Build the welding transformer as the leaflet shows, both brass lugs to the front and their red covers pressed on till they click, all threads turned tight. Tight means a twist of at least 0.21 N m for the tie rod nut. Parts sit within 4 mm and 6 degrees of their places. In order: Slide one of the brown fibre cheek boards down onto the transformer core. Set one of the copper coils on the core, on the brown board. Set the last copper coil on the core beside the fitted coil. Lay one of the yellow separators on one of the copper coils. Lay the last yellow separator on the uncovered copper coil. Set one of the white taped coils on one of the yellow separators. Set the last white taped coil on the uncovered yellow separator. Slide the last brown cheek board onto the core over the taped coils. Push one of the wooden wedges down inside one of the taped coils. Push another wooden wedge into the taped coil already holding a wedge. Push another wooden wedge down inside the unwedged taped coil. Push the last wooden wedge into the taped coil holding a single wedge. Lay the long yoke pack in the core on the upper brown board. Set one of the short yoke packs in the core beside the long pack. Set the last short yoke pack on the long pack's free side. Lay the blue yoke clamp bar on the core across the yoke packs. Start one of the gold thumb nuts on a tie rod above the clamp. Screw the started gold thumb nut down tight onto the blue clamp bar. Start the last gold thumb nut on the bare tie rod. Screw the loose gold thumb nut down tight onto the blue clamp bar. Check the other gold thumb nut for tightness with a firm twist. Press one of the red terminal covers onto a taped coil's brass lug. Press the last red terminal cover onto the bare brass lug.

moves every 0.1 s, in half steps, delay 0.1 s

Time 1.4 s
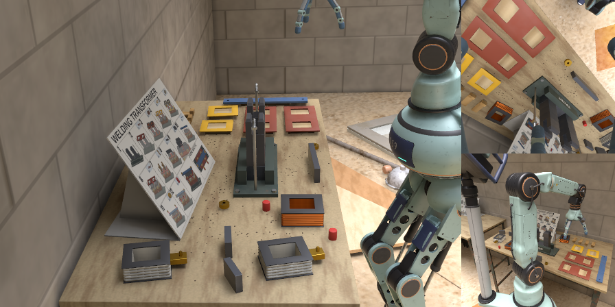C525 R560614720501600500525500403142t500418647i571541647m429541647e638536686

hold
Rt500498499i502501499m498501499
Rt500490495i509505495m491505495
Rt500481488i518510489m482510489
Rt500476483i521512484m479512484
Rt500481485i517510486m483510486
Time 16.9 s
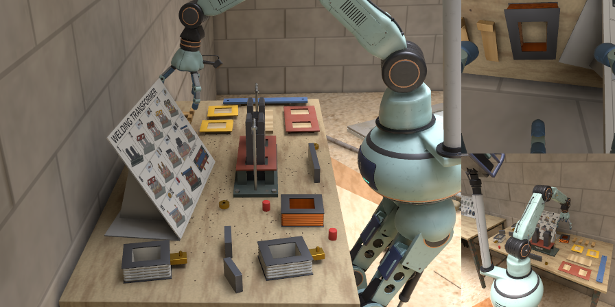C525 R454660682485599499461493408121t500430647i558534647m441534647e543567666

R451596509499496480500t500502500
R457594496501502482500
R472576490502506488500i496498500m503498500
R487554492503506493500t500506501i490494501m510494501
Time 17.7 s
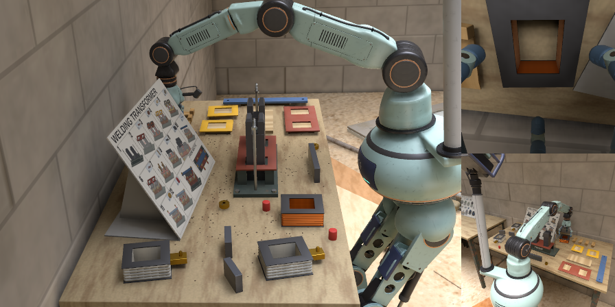C525 R445683681500600500460500409116t500433647i557533647m443533647e526593667

R498502500
R496516499
R492530499
R494534501
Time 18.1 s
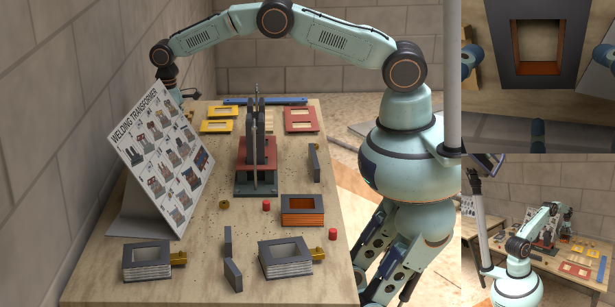C525 R444686681500600500460500409118t500433647i558534647m442533647e525596667

R498530500
R500518500
hold
hold
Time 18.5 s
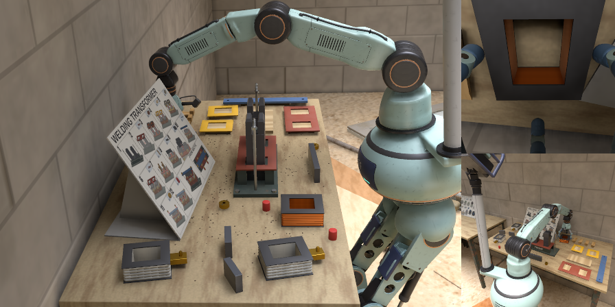C525 R444690681500600500460500409118t500433647i558534647m442533647e524599668

Rt500508500i495497500m505498500
Rt500514500i490494500m510495500
Rt500512500i490494500m510494500
Rt500496500i501500500m510494500
Rm510494500
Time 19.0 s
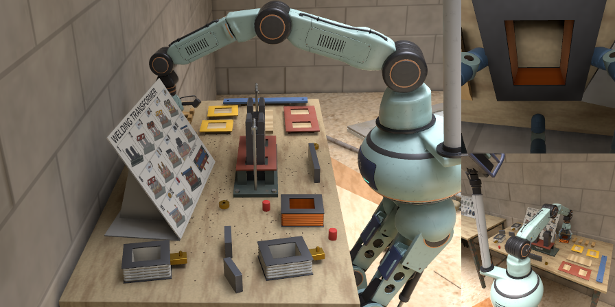C525 R444690682500600500460500409103t500440647i554532647m451528647e524599668

Rt500497500i499499500m501499500
Rt500511500i484490500m511494499
Rt500524499i469482497m523487495
Rt500531497i461477493m532482490
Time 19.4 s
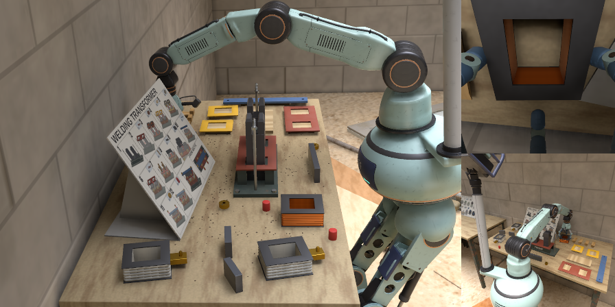C525 R444690681500600500460500408091t500440647i551531647m464520646e524598668

R498500500
Rt500533495i463472490m516491494
Ri465470490m514492495
Ri465469489m515493494
Ri466468489
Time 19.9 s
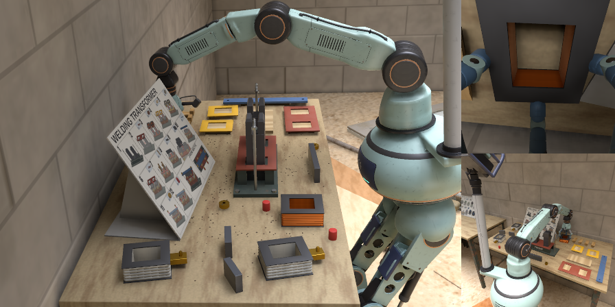C525 R444690682500600500460500408080t500442647i547534647m476513643e524599668

hold
R500498500i467467489
R502484502
R507466503500498498500i468465489
R519438507499494496500
R533414507501492494500
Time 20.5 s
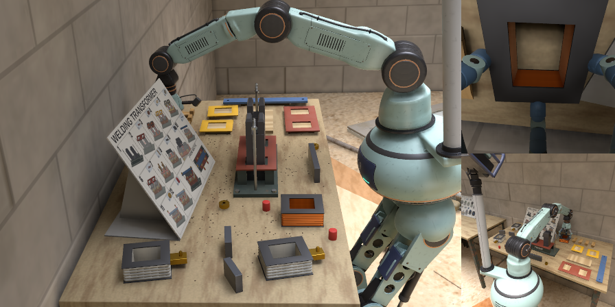C525 R445687682500600500461500408080t500442647i547534647m476513643e526594668

R549396501501494490500i468464489m515494494
R556394494502496488500
R559400486504498487500i469463489m514495495
R561408477504500487500
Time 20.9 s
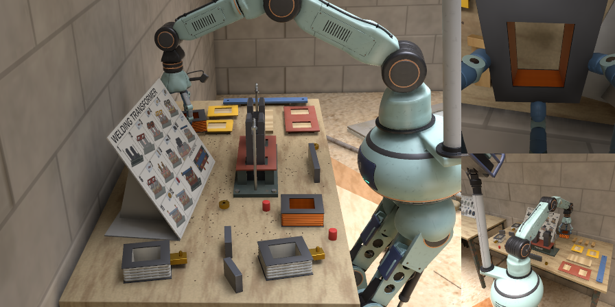C525 R454669682505600501464502407080t500442647i548533647m477514643e532581667

R565408471504502487500
R566412466505504489500
R568416464505506489500
R569418462503508490500i469462488m513496495
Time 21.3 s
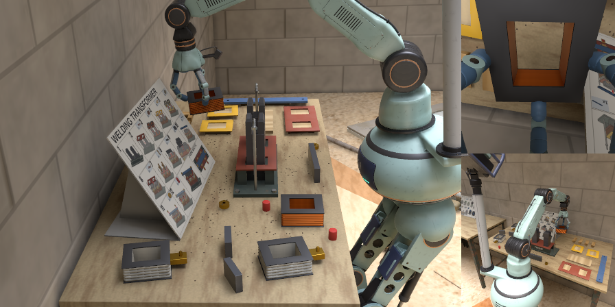C525 R469650676511599504463508407080t500442647i549533647m477514643e547562661

R573424457501510492500
R576430455501510494500
R584442452498512500500m511496496
R586456453495514507500
